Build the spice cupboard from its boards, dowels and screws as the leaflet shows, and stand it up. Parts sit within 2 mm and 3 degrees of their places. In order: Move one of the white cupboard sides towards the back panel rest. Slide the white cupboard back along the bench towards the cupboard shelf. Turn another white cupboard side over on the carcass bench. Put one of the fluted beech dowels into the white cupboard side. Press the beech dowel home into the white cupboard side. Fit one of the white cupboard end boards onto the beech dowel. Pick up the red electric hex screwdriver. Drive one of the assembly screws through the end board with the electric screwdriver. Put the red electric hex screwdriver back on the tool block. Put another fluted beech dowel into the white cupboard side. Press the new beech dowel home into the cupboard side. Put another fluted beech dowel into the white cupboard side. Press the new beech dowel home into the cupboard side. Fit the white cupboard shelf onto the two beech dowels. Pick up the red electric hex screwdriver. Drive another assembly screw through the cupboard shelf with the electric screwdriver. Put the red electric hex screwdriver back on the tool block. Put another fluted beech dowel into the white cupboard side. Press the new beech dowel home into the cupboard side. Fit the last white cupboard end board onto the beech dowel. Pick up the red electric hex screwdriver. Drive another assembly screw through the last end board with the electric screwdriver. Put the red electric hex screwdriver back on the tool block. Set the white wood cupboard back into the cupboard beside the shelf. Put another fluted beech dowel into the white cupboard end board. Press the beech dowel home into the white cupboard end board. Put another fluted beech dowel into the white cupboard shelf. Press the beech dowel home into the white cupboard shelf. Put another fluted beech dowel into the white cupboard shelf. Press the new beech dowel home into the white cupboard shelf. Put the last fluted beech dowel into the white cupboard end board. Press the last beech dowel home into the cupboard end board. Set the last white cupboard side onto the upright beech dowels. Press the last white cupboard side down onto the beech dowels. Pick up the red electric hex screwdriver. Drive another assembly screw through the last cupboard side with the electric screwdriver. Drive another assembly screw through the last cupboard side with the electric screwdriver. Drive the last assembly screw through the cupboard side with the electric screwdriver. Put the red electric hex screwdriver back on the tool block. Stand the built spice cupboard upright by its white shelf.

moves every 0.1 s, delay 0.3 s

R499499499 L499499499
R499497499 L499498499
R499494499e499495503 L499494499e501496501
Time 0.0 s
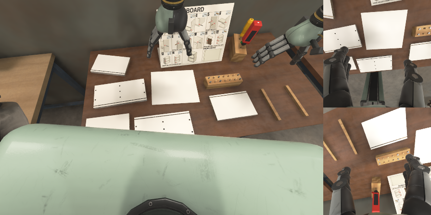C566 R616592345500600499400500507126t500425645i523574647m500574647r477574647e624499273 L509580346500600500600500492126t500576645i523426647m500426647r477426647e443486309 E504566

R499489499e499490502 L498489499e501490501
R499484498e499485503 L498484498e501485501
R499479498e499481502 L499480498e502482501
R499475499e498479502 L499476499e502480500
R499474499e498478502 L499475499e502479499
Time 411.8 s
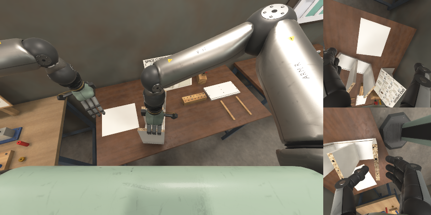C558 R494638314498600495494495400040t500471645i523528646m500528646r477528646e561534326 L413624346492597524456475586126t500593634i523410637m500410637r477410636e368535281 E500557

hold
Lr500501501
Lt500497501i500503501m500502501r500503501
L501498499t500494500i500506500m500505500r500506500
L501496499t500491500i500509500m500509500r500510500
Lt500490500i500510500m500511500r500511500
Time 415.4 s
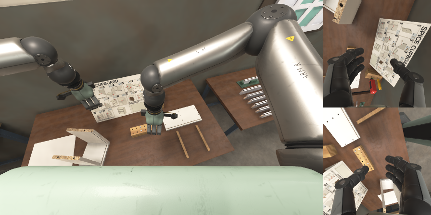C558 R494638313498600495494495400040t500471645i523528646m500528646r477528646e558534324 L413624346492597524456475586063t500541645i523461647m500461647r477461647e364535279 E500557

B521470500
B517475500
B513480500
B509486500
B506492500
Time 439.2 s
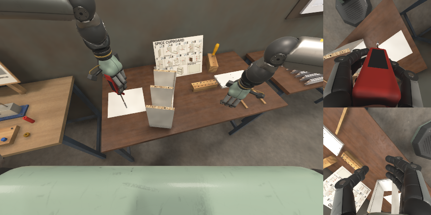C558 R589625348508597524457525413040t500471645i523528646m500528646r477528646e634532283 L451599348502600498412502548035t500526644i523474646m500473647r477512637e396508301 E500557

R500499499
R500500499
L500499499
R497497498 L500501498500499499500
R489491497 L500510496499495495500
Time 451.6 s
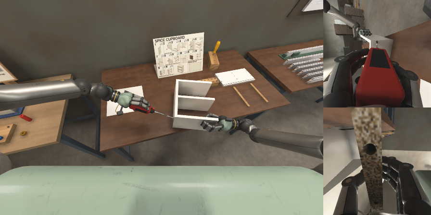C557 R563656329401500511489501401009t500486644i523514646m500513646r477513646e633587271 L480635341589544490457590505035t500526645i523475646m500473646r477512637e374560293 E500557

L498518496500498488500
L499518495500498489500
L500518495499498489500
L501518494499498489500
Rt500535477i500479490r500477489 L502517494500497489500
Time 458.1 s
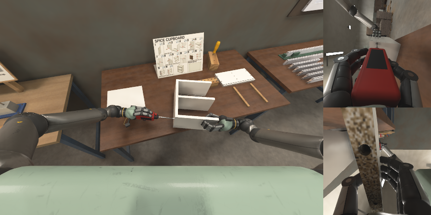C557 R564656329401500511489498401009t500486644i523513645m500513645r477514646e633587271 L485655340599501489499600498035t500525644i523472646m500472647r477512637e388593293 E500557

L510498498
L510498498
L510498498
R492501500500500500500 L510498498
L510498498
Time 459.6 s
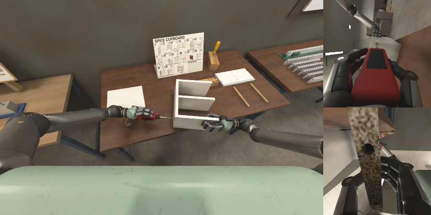C557 R564656329401500511489500401009t500486644i523513645m500513645r477513646e633586271 L487655340599501489499600497035t500525644i523472647m500472647r477512637e388593293 E500557

hold
hold
hold
hold
L509497498
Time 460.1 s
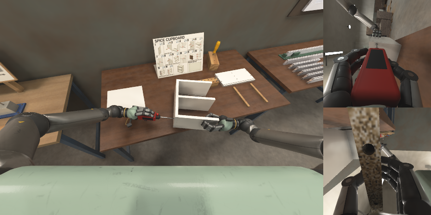C557 R564656329401500511489501401009t500486644i523513645m500513645r477513646e633587271 L487655340599501489499600497035t500525644i523471647m500472647r477512637e388593293 E500557

hold
L508497498504500500500
L503497499501500500500
L497498499498500500500
L489498500498500500500
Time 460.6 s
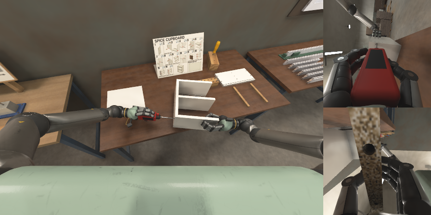C557 R564656329401500511489501401009t500487644i523514645m500513645r477513646e633587271 L488655340599501489498600496035t500525644i523471647m500472647r477512637e388593293 E500557

L481499501
L476499502502500500500
L474500502t500463479i500527490m500529490
L487499500
hold
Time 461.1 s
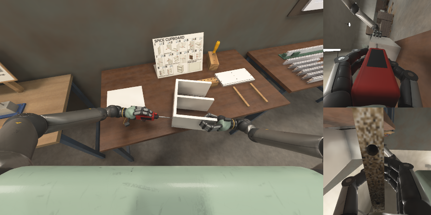C557 R561656329401500510490500401009t500487643i523514646m500514646r477513646e632587272 L483654340599501489498599490035t500524644i523472647m500472647r477512637e387593292 E500557

hold
L500499499
hold
hold
hold
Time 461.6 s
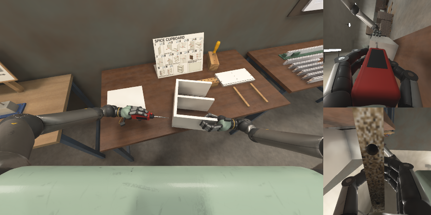C557 R562656329401500510490501401009t500487643i523514646m500514646r477513646e633587272 L478655341599501489498600491035t500524644i523472647m500472647r477512637e385592291 E500557

L499499500
hold
L500499499
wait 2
R495489501499501494500 L489496500501500503500
R490478502498501487500e519453502 L479492502501500507500
R482469504499501483500e521446494 L476481503503501516500
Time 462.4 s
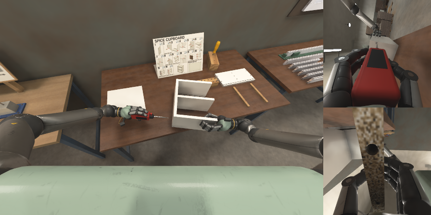C557 R562656329401500510490501401009t500487643i523514646m500514646r477513646e633587272 L478655341599501489498600491035t500524644i523472647m500472647r477512637e385592291 E500557

R474467501498500479500e516452491 L478473501505501525500e472440501
R469467501498500477500e511460493 L479467501506501530500
R466469501497500477500 L480466499506502532500
R465472501497500477500 L481466500505503533500
R464475502497500477500 L482466501505503533500
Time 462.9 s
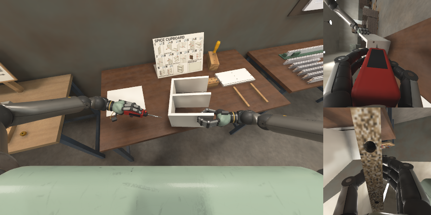C558 R551644330406531511488500401009t500487644i523514646m500514646r477513646e642562269 L466645342593535490464593497035t500524644i523472647m500472647r477512637e373568289 E500557

R462479502498500477500 L483467501505503532500
R460482502498500477500 L483468501505503531500
R459486503497500478500e470480557 L486474501504503525500
R458489503497500478500e456476565 L490481501502502518500e514473514
R457493503498500477500e444474567 L495489500501501511500
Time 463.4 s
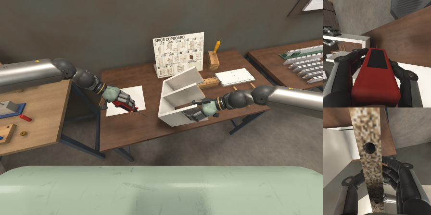C558 R533634332425565509489500401009t500487644i523514646m500514646r477513646e640555276 L457630342561579492422562507035t500524644i523472647m500472647r477512637e370547289 E500557

R457497503498501478500e431474564
R457500503498501478500e421477557 L500498498
R457504503498501478500e411481548
R459508502498501478500e404485537
R460510503498501479500e404490525
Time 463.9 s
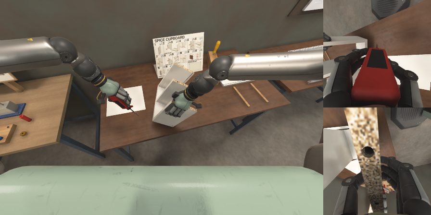C558 R512633334459591504489500401009t500487644i523513646m500514646r477514646e613543309 L453625342541591494410542510035t500524644i523472647m500472647r477512637e375536292 E500557

R468510501498500482500e416494512
R477508499499500486500e434495503
R488503499500501493500e462497499 L502497498
hold
L502498498500500500500
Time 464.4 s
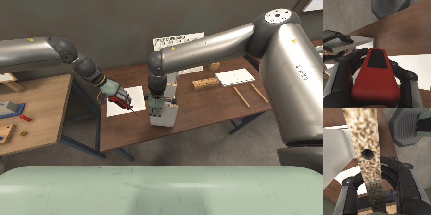C558 R493640336497600500490499401009t500487644i523513645m500514646r477514646e565536326 L453625342541591494410542510035t500524644i523472647m500472647r477512637e375535292 E500557

L502498499
R501497499501500500500
hold
hold
L502498498
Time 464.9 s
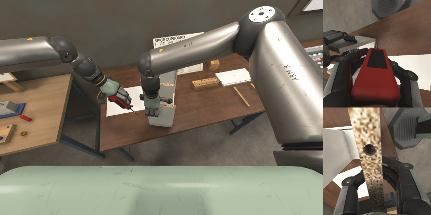C558 R491640336500600500489500401009t500487644i523514646m500514646r477514646e556535326 L453624342541591494410542510035t500524644i523472647m500472647r477512637e375535293 E500557

hold
hold
hold
Rt500535476r500476488
R501499499t500523488i500487495m500487495r500485494
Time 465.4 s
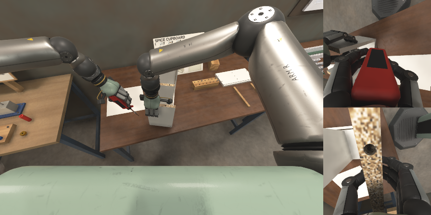C558 R491641336500600500489500401009t500487644i523514646m500514646r477514646e556535326 L453625342542591494410542510035t500524644i523472647m500472647r477512637e375535293 E500557

Rt500504498i500498499m500498499r500497499
Rt500499500i500501500m500501500r500501500
hold
Rt500500499r500501500
Rt500500499i500501500m500501500
Rt500497500i500503500m500503500r500503500
Rt500491501i500509500m500509500r500509500
Rt500487501i500512500m500512500r500513499
Ri500509500m500509500r500510500
hold
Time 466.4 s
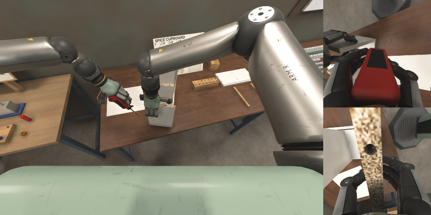C558 R491641337500600500489500401016t500484644i523517646m500517646r477517647e556535326 L453625342542591494410542510035t500524644i523472647m500472647r477512637e375535293 E500557

Rr500501500
hold
hold
R501491498 L501489499
R501481498 L501479499
R501470498 L501471499
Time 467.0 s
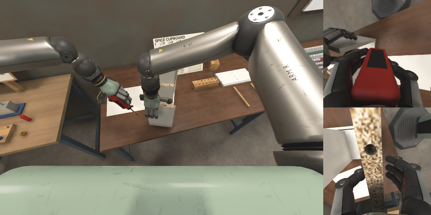C558 R491641337500600500489500401039t500471645i523528646m500528646r477528647e556535326 L453625342542591494410542510035t500524644i523472647m500472647r477512637e375535293 E500557

R501464498 L501469498
R501460499 L501473498
R501459499e502469491 L501482499
R501460499e498463487 L501490500
R501462499e499470488
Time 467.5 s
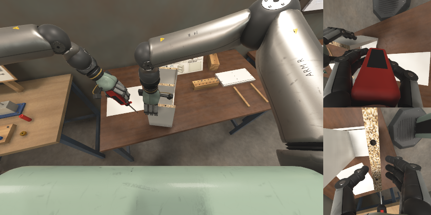C558 R491629336500600501489501401039t500471645i523528646m500528646r477528646e558528325 L453614342542591494410542510035t500524644i523472647m500472647r477512637e374532291 E500557

R501471498
R501480498
R502489499
hold
hold
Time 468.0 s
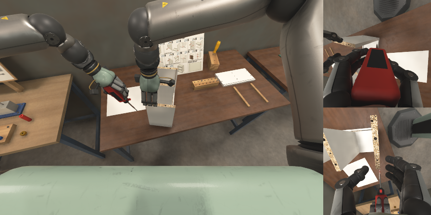C558 R491609337500600501489501401039t500471645i523528646m500528646r477528646e559513320 L453609343542591494410542510035t500524644i523472647m500472647r477512637e375530290 E500557

L501498498
Lt500463481
hold
hold
L502497499
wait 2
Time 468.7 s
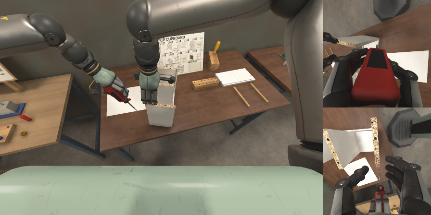C558 R491607337500600500488500401039t500471645i523528646m500528646r477528646e559511319 L453610342542591494410542510035t500524644i523472647m500472647r477512637e375530290 E500557

hold
R501498498 L501497498
R501493498e498493500 L501492498e501491501
R501485498e498485501 L501484499e502483502
R502478498e498480501 L501477499e502478502
R502474498e499478500 L501473498e501477501
R501473499e499477499 L501471498e501476501
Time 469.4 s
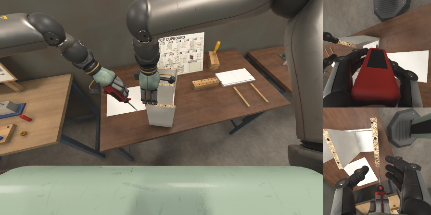C558 R491607336501600500488500401039t500471645i523528646m500528646r477528646e559511319 L453609342542591494410542510035t500524644i523472647m500472647r477512637e375530290 E500557

R501474499e498478500 L501474499e502477501
R501478499e498481500 L501478499e502479502
R501480499e498482500 L501479499e502481502
R501482499e498483501 L501481499e501482502
R502480498e498482501 L501479499e501481502
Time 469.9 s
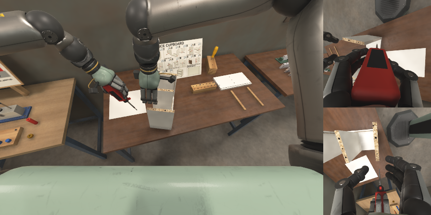C558 R491605336501600500488500401039t500471645i523528646m500528646r477528646e560510318 L453608342542591494410542510035t500524644i523472647m500472647r477512637e375529290 E500557

R502479498e498481501 L501478498e501480502
R501479498e498480501 L501478498e501479502
R501484498e497483502 L502483498e502480503
R502491499e498489502 L501489499e502486503
Re498497501 L501495499
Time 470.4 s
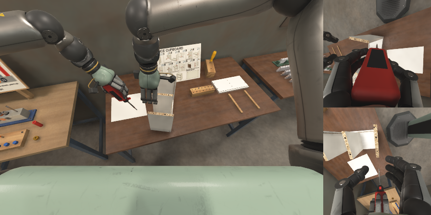C558 R491605336501600500488500401039t500471645i523528646m500528646r477528646e560510318 L453608342542591494410542510035t500524644i523472647m500472647r477512637e375529290 E500557

R501499499
hold
hold
hold
B501499500
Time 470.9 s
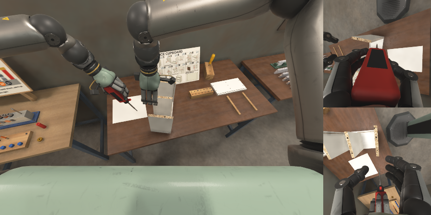C558 R491607336501600500488500401039t500471645i523528646m500528646r477528646e559511319 L453610342541591494410542510035t500524644i523472647m500472647r477512637e375530290 E500557

B504496498
B510492496
B515487494
B521481492
B525477490
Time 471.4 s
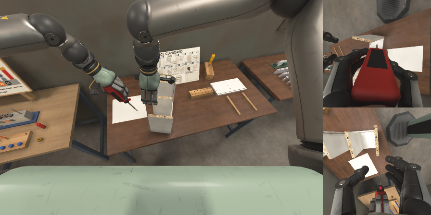C557 R491607337501600501489501401039t500471645i523528646m500528646r477528646e560511319 L454609342542591494410542510035t500524644i523472647m500472647r477512637e375530291 E500557

B530473488
B534469485
B538465484
B542462483
B545459482
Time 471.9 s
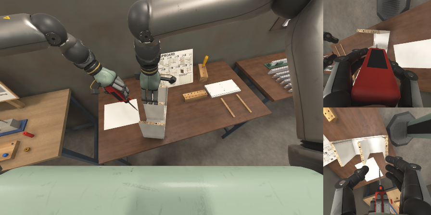C558 R491607337501600500488500401039t500471645i523528646m500528646r477528646e560511319 L454610343542591494410542510035t500524644i523472647m500472647r477512637e376530291 E500557

B547457480
B549455479
B551453479
B552452479
B553451478
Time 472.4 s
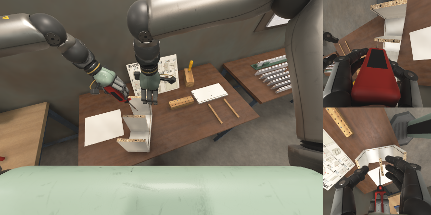C558 R491607337501600500488500401039t500471645i523528646m500528646r477528646e560511319 L454609343542591494410542510035t500524644i523472647m500472647r477512637e376530291 E500557

B552452478
B553452478
B552453479
B550454479
B547457480
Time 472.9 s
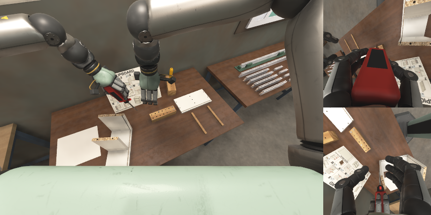C558 R491607336500600500488500401039t500471645i523528646m500528646r477528646e560511318 L454609342542591494410542510035t500524644i523472647m500472647r477512637e375530290 E500557

B545459481
B542462483
B538465484
B535469486
B531472487
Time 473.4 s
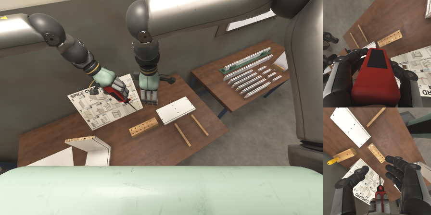C558 R490607336500600500488500401039t500471645i523528646m500528646r477528646e559511318 L453609342541591494410542510035t500524644i523472647m500472647r477512637e374530289 E500557

B526477489
B521481491
B516485494
B510490496
B506495498
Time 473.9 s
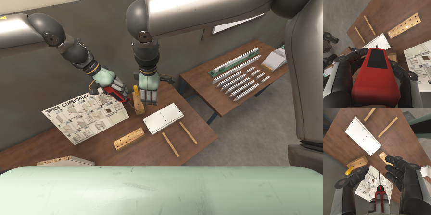C558 R490607336500600500488500401039t500471645i523528646m500528646r477528646e559511318 L453609342541591494410542510035t500524644i523472647m500472647r477512637e374530289 E500557

hold
hold
hold
hold
hold
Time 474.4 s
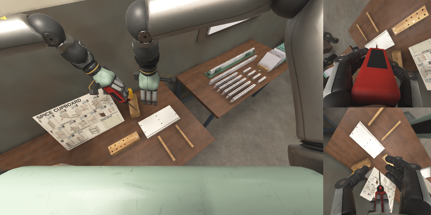C558 R490607336500600500489500401039t500471645i523528646m500528646r477528646e559511318 L453609342541591494410542510035t500524644i523472647m500472647r477512637e374530289 E500557

hold
hold
hold
hold
R511501499501501500500 L499506505500498502500
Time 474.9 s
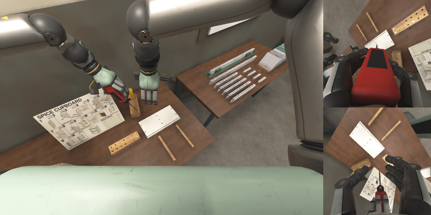C558 R491607336500600500488500401039t500471645i523528646m500528646r477528646e559511319 L454609342542591494410542510035t500524644i523472647m500472647r477512637e375530290 E500557

R525503501502502500500 L499516514499496505500
R540506504503504500500 L499528525498493509500
R551508505503505499500 L498537532498491512500
R559509505504506499500 L496543537498489513500
R561510505504506499500e547503490 L494545539499488513500e540512537
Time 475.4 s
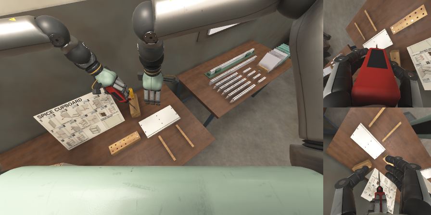C557 R496608337501600502487502401039t500471645i523528646m500528646r477528646e565511319 L453613346539592494408539507035t500524644i523472647m500472647r477512637e378530294 E500557

R561510504504506499500e547503486 L492546538500488513500e544516535
R561509503505506499500e547506484 L492544538501488513500e548521532
R561509504505506499500e548509481 L493541534501489513500
R561509504505506499500e547511478 L495534530501491511500
R563510504505506499500e545513475 L497526522501493508500
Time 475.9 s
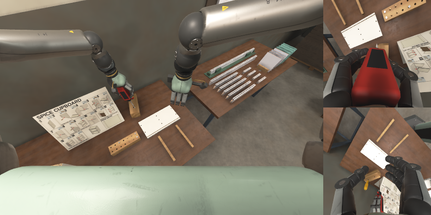C558 R525613340502600508476509403039t500471645i523528646m500528646r477528646e589513314 L449637366518598496402518487035t500524644i523472647m500472647r477512637e395536312 E500557

R563510505505506499500e543514472 L498515514502495505500
R561510504505506499500 L498506506502497503500
R560509503505506499500
R554508503504506499500
R546507503504505499500
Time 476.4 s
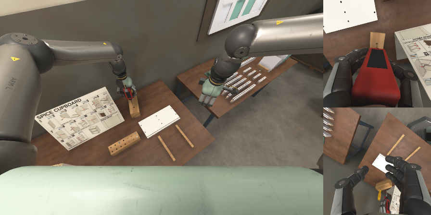C558 R559619343505598517466518408039t500471645i523528646m500528646r477528646e615519300 L446655380502600498404501472035t500524644i523472647m500472647r477512637e415547322 E500557

R533505503503503499500e515510482
R521503501502502500500e507503489
R509500501e502500496
R502499499e498500502
Re497500504
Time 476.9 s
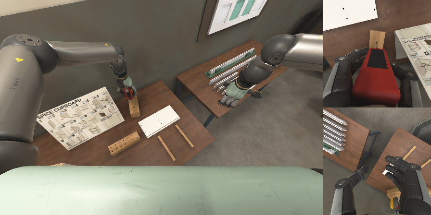C558 R586624346507597523458524413039t500471645i523528646m500528646r477528646e632528284 L446655382501600499404500471035t500524644i523472647m500472647r477512637e415547323 E500557

Lt500464481i500527490m500530489
hold
hold
R498499499 L499498499
L498498499
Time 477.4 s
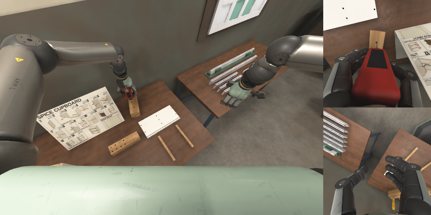C558 R589624347507597524457525413039t500471645i523528646m500528646r477528646e634528282 L446655382501600499404500471035t500524644i523472647m500472647r477512637e415547323 E500557

R498498498
hold
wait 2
L501503497
L502508496
L502509497
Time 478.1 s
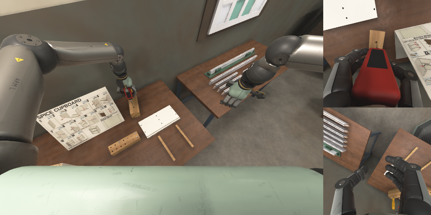C558 R588624346507597524457525413039t500471645i523528646m500528646r477528646e634528282 L446655382501600499404500471035t500524644i523472647m500472647r477512637e415547323 E500557

R499499499 L500507498
L499506498
L499506498
L500505498500500499500
L500504498
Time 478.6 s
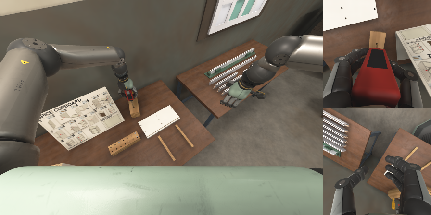C558 R588624346507597524457525413039t500471645i523528646m500528646r477528646e634528282 L446660381501600499404500471035t500524644i523472647m500472647r477512637e416550323 E500557

L499501499
L499499499
hold
hold
L499505498
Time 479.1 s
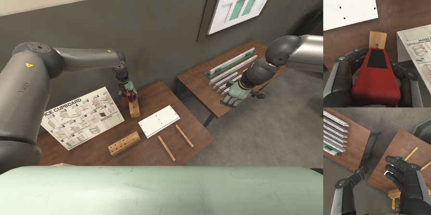C558 R588624347507597524457525413039t500471645i523528646m500528646r477528646e634528282 L447663381501600499404501471035t500524644i523472647m500472647r477512637e417552323 E500557

L499511498
L499515498
L500515499
L500516499e508519500
L499515498
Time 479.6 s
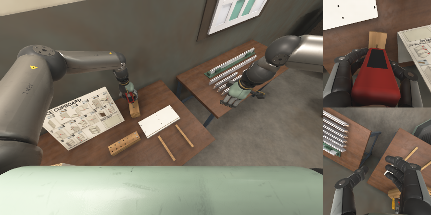C558 R588624347507597524457525413039t500471645i523528646m500528646r477528646e633528282 L446667381501600499404501471035t500524644i523472647m500472647r477512637e417554323 E500557

L499513498
L500510498
L499505498
hold
hold
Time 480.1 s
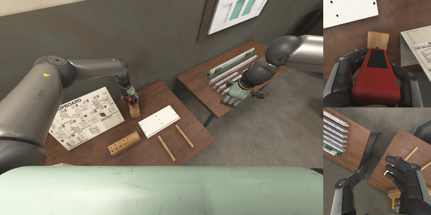C558 R588624346507597524457525413039t500471645i523528646m500528646r477528646e634528282 L447676381501600499404501471035t500524644i523472647m500472647r477512637e420562323 E500557

L500499498t500472488i500521493m500523493
Lt500490497i500507498m500508498
Lt500501500i500499500m500500501
Lm500499500r500499500
Lr500498500
Lt500500499i500499500m500499500
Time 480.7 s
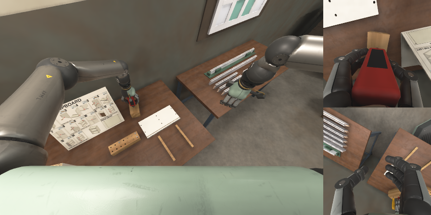C558 R588624347507597524457525413039t500471645i523528646m500528646r477528646e633528282 L447677381501600499404501471037t500525644i523472647m500471647r477512637e421564323 E500557

Lt500502500i500497500m500497500r500496501
Lt500507500i500494499m500494499r500487504
Lt500512500i500492499m500491499r500476507
Lt500514500i500491499m500490499r500470507
Lt500512501i500491500m500491500r500469506
Lt500507501i500495500m500495500r500473503
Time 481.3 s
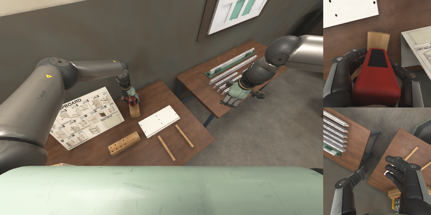C558 R588624347507597524457525413039t500471645i523528646m500528646r477528646e633528282 L447677381501600499404501471047t500531644i523467647m500466647r477504639e421563323 E500557

Lt500502500i500499500m500499500r500480501
Lt500499500m500501500r500488500
Li500502500m500502500
Lm500503500r500497500
hold
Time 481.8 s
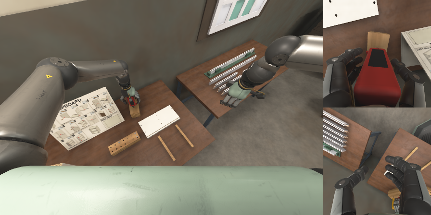C558 R588624347507597524457525413039t500471645i523528646m500528646r477528646e633528282 L447677381501600499404501471068t500543645i523459647m500457647r477465646e421563323 E500557

hold
L499490499
L499480499
L499469499
L499461498
L499456499
